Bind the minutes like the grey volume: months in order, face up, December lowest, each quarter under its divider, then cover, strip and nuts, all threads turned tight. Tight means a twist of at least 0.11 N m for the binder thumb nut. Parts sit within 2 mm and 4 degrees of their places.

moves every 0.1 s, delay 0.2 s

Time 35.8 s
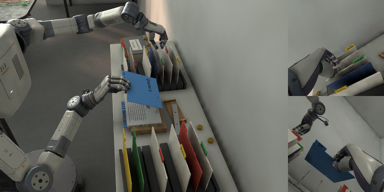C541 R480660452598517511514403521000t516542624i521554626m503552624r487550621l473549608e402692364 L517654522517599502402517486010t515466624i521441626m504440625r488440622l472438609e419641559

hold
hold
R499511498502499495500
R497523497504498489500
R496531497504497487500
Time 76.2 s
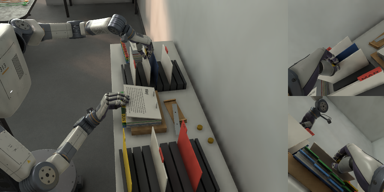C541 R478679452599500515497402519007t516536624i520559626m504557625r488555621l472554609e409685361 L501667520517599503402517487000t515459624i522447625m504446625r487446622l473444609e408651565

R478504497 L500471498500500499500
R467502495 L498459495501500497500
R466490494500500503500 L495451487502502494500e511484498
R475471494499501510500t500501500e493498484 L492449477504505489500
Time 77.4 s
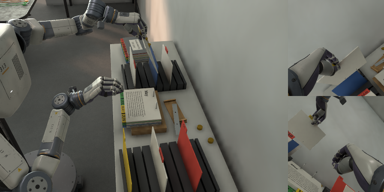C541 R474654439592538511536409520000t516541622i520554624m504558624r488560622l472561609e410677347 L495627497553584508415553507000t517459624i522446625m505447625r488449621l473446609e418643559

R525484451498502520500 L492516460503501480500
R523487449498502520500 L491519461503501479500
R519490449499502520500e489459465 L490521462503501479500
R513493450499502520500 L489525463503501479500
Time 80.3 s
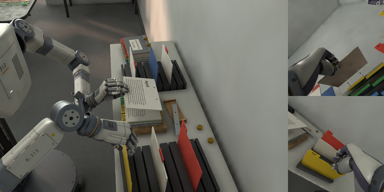C541 R480654369517598503597483515010t515535624i521559626m504559625r488560622l472561609e391636309 L477669452600500507498598518000t516459624i521445625m505447625r488449621l473446609e410684534

R505519501 L500506500500500500500
R504524501 L500507501t500464480
R501525500 L500507501500500501500
R500521500 L500506500500500502500
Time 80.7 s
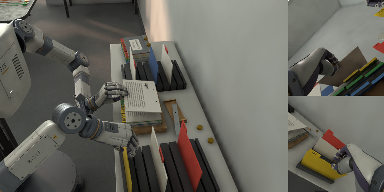C541 R481657370517598503597482515010t515535624i521559626m504559625r488560622l472561609e391637309 L477672452600499507500598517000t516459624i521445625m505447625r488449621l473446609e409685534

R499516500t500504500i500495500m500496500r500495500l500496501 L501506498500500503500
R498509500 L501506499500500504500
Ri500494499m500496500r500495500l500495500 L500506500499500505500
R498500500t500504500i500494499m500495500r500495500l500494500 L500503501
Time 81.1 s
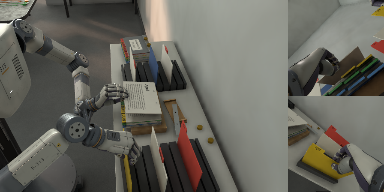C541 R481666370517598503597483515009t515535624i521559626m504559625r488559622l472561609e389640309 L477675452600501507498598517000t516459624i521445625m505447625r488450621l473446609e409685534

R499500500i500496500r500495500
Rt500500499i501500500m500501500r500495500l500495500
Rt502515494i500494497m500498498r500497499
Rt504529486i499486493m500494496r501495498
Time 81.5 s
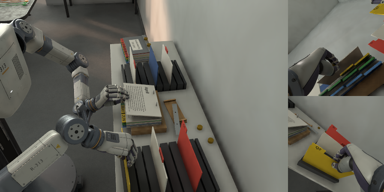C541 R481667370517598503597482515000t515538625i521553626m504553625r487553622l472553610e389640309 L477677452600506507493598517000t516459624i521445625m505447625r488450621l473446609e408686534

Rt505538479i498481490m500491495r501493497 Lt499481492i499512495m500505498r500502499
Rt505536480r501493497 L500499500500500501500t500499500i500501500m500501500r500501500
R500500500500500500500i498481490m501491496l501499500 Lt500502500i500498500m500498500r500498500l500498500
Rr501492496 L500500500500500500500t500504500i500496500m500496500r500495500l500495500
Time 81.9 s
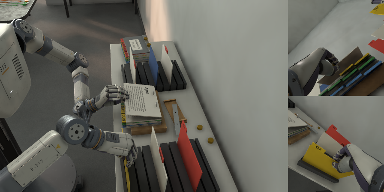C541 R481667370517598503597483516000t515540623i522552625m504553624r487553623l472551609e389640309 L477677452600506507493598517000t516459624i521445625m505447625r488450621l473446609e408686534

Ri498480490 L499501500t499507499i500493500m500492500r500494499l500493500
Lt499507499i500493500r500491500l499493501
R500495500 L496502500t499506499i500498500m499496500
R500486500 L489504499
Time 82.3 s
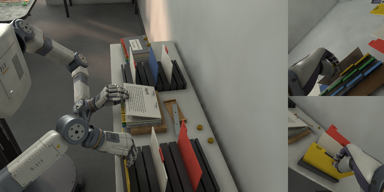C541 R481667370517598503597483516000t515541623i520552625m504552624r487552622l472551610e389640309 L477677452600506507493598517007t516464624i521441625m505443625r488445621l474441608e408686534

R500473502 L478504497t499501500
R499460505500499500500e510487502 L467501496t499499500e490506501
R497453512500497499500e515485505 L465490496499500503500e491504503
R495451521499495499500e521486509 L473473499498499508500t500497500e494501504
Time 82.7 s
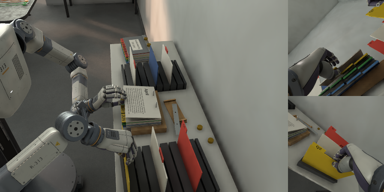C541 R481662370517598503597483516000t515541623i522552625m504552624r487552622l473551610e390639309 L473678452600506507493598517017t515471624i521439625m504439625r488439621l473437609e406687534

R494454529499493499500e527487513 L491459505497497514500i500502500r500501500l500501500e501497503
R493454534498492499500 L509453512496497517500t502486496i500508498m500504499e510492503
R494456537499491498500 L519454519495497518500t501495499i500503499m500501500e515487505
R495460539499492496500 L521460524495498518500t502484495i499508497m500505499e516483508
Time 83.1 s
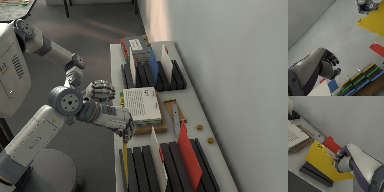C541 R479643377518598503596482522000t516541623i522553625m504551624r487549621l473550610e398633312 L463670452598517509482597514014t515469624i521439625m504439625r488439621l473437609e404688535

R499469542500494492500i497478489r501496498 L520466530496498518500t500502501i500499500m500500501e515480512
R503482545501496486500 L519472535496498519500t501492498i500505499m500503499e513478517
R508495545502498482500 L518477539496497519500t499506502i500497501m500499500e510475521
R510504543503499480500 L517480542495497519500t499507503i500496502m500498501e505473525
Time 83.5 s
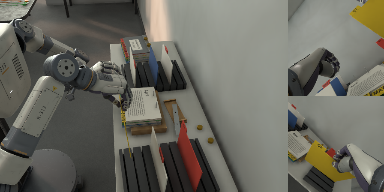C541 R478627393524597503591476533000t516541623i522553625m504551624r487549621l473550610e410627320 L471654461590542510457590508000t516457621i520445623m504443624r488440621l473438609e410681538

R510508540503500480500 L515484544495497519500m500497501e501472527
R510511539503501480500t503534481i498478488 L514487544495497519500e498472528
R510512539503501479500 L513490544496497519500
R508514538504501479500 L511493542496498519500
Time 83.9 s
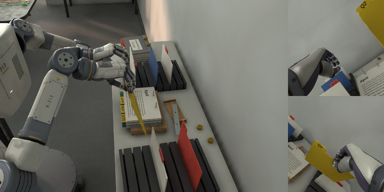C541 R483626410548588506582453533000t516541623i522553626m504551624r487549621l473550610e417632327 L477647478576564510435576501008t515464624i521442625m504441625r488440621l473438609e413671548

R506516536504501480500 L509497540496498519500
R503518535503501480500 L507500539495497519500
R501521533503501479500 L506503537495497518500
R497525532503501479500e499539525 L504505536495497518500
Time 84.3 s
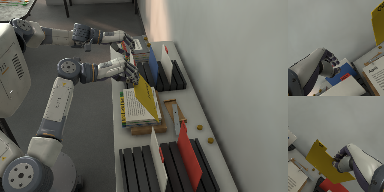C541 R487631426570571509566431530000t516541623i520553625m504551624r487548621l473550610e423643337 L482644495556582509418556495010t515465625i521441626m504440625r488440621l473438609e411661557

R493530531503501479500e495541524 L503509535495498519500
R488534529503501480500e490542523 L503512534496498519500
R483539527503501480500e485543522 L503515528497498515500
R481541525503501479500e483540522 L502518517498498509500
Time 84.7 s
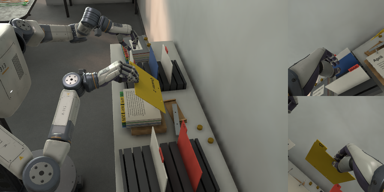C541 R488640439587548509544415527000t516541623i520553625m504551624r487548621l473550610e423659347 L483647509533594505406533489010t515465625i521441626m504440625r488440621l473438609e407655563

R481538522503501481500t502533481i499476487r501498499e485533520 L500516508499499504500
R485529517502500485500
R490517510501500491500
R496508504
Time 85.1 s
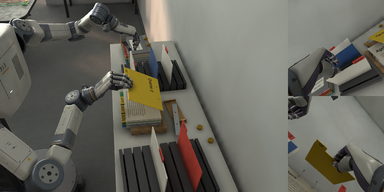C541 R481656449597523510520405523000t516541623i520553625m504551624r487549621l473550610e417675356 L484653517517598502403518486010t515465625i521441626m504440625r488440621l473438609e404654565

R499502501
hold
hold
hold
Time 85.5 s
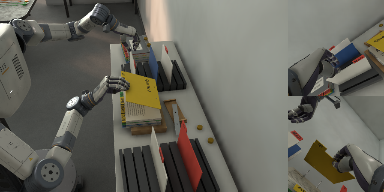C541 R479660452598515510513403522000t516541623i521553625m504551624r488549621l473550610e416678359 L484654517518598502403518486010t515465625i521441626m504440625r488440621l473438609e404655566

hold
R499511499502499494500
R497522498504498488500
R495529498505497486500
R495526499504497488500
R497519500503498492500
